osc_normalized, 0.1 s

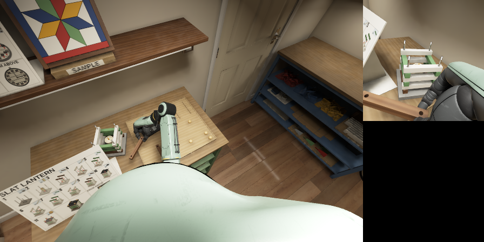R 545 63 162, -28 28 -92, 70 71 0, 4, tips 19 40 148, 22 71 150, 8 54 76, -13 52 68. Base. Camera 96 -23 936, 52 -18 -83, -33 -95 0

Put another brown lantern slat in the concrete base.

[0.018, 0.029, 0.053, -0.003, 0.001, -0.115, 1.00, 0.000, 0.000, 0.000, 0.000, 0.000, 0.000, 0.000, 0.000, 0.000, 0.000, 0.000, 0.000, 0.000, 0.000, 0.000]
